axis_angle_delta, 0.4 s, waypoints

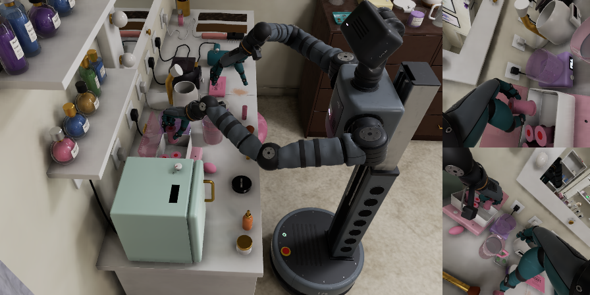R 456 -200 268, 0 0 -100, 100 0 0, 96, tips 15 -12 123, 21 106 124, 4 106 125, -13 107 122, -28 104 102. L 656 -31 168, 40 21 -89, -68 72 -14, 30, tips 15 -24 124, 24 -69 125, 7 -69 125, -10 -42 56, -22 -42 51. Camera 439 870 1052, 3 -69 -73, -100 -5 0

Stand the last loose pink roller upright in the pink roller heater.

right position: 0.0 0.0 0.0
left position: 0.0 0.1 -2.2; rotation: 0.30 -0.94 -0.18 0.2; gripper: 1.5; thumb: 0.1 -1.3 -0.3; index: -0.1 0.8 -0.2; middle: -0.1 0.5 -0.2; ring: 0.0 0.0 0.0; little: 0.0 0.0 0.0
